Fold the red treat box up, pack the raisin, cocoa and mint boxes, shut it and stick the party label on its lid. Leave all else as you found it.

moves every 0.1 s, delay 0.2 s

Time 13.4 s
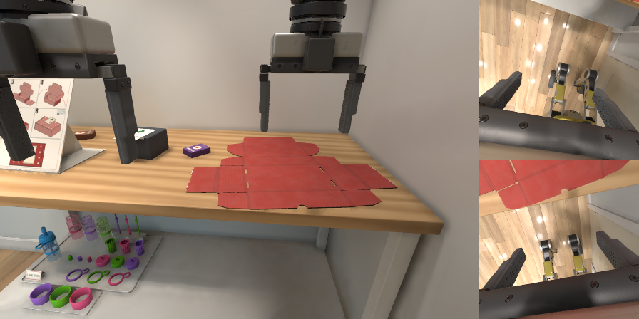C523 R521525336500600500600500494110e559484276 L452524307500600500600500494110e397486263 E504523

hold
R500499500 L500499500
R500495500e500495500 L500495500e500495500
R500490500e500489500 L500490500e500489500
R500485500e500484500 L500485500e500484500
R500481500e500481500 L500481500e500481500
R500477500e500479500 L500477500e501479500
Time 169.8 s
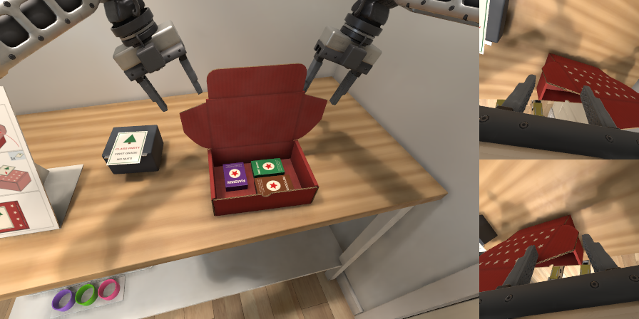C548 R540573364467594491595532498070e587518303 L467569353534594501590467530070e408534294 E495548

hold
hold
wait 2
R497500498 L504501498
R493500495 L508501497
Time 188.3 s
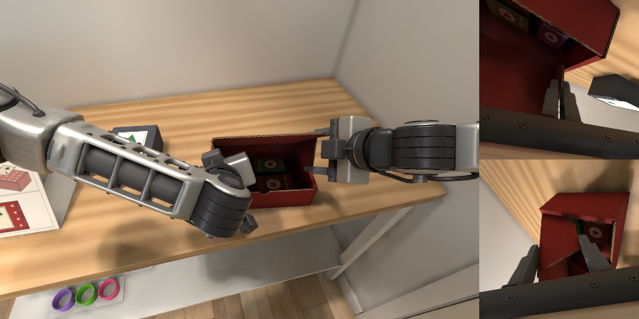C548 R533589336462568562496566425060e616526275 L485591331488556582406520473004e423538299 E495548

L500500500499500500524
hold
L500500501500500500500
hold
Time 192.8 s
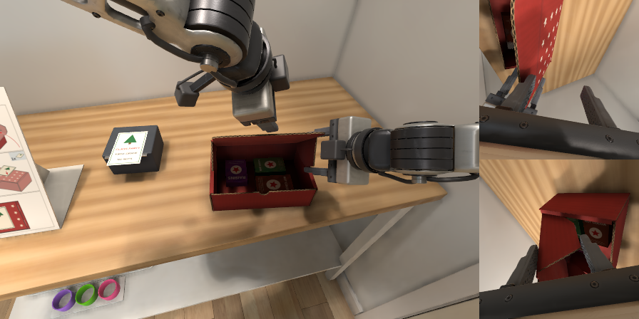C548 R533589336463568563496566425070e616527276 L510559335534578553494446584070e430483285 E495548

R524499520490499500500 L501512488
R515503528485498499492 L501517484500500500503
R506504532482497499500 L500518485500500500500
R503505532482498499493 L500520485
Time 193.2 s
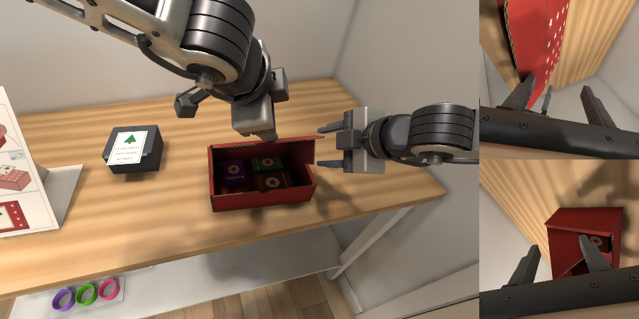C548 R542588342462575554498558418053e617523274 L510563331534578553495445584070e431484286 E495548

R502505531482498499500 L500520486e506507507
R501505530481497499492 L500520487e506508507
R500504531482497500500 L500521488e507512508
R497506530483498500496 L500522489
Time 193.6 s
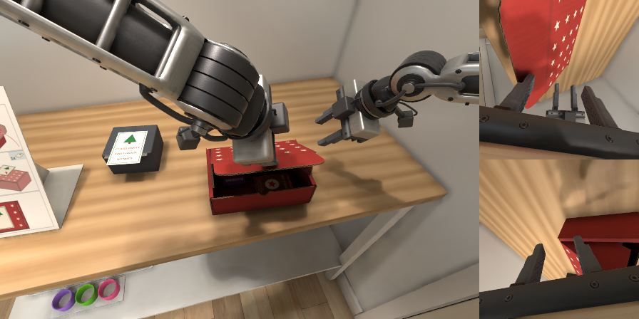C548 R543591355462586534501537407046e609520285 L510571325534577553494445584073e432487288 E495548

R483510524486498500500 L501522491
R468515516489499499500 L500523491
R459518506494500499500 L500523493
R454519499 L500524494
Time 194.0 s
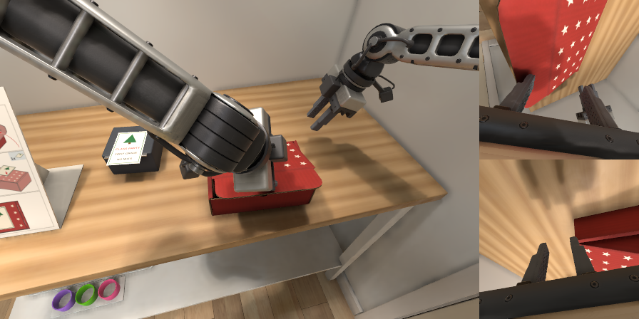C548 R538594367461592507506510401034e588525303 L511581319534578553495445584073e435495294 E495548

R452518496 L500524495e506518508
R452517495 L500523496e507517507
R458513495 L500521498e506516506
R468508495 L500520499
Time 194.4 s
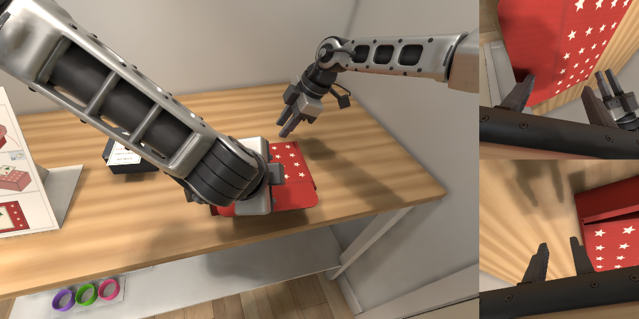C548 R520601367462593504506506400034e578528308 L511590317534578553495445584073e437501297 E495548

R483503495 L500517501
R495501494 L500515504
L499514508
L499512510
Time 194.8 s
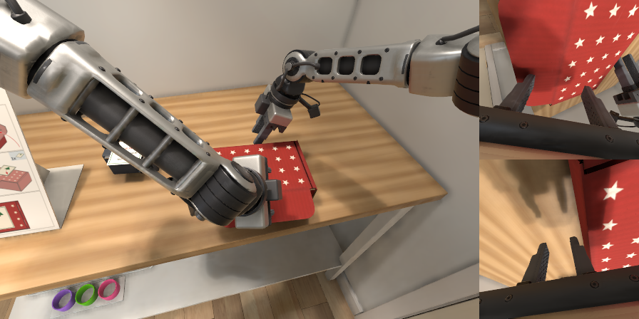C548 R506605364463593504506507400034e571529310 L511599317535578553495446584073e438510299 E495548

L499510512
L500508515e497510502
L500506518e494511502
L499503518e494508501
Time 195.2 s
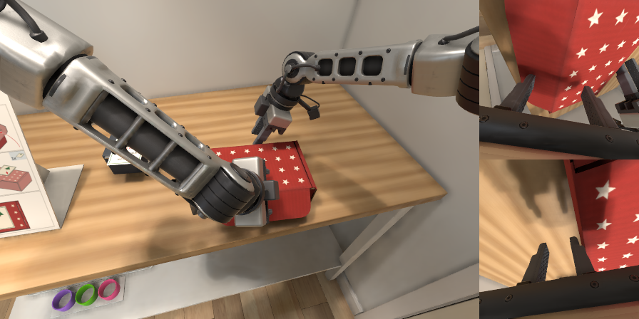C548 R506605364462593504506507400034e571529310 L510602320535578552495446584073e437512300 E495548

L498497518e495501500
L498489517503499500497
L499485515
L499486511
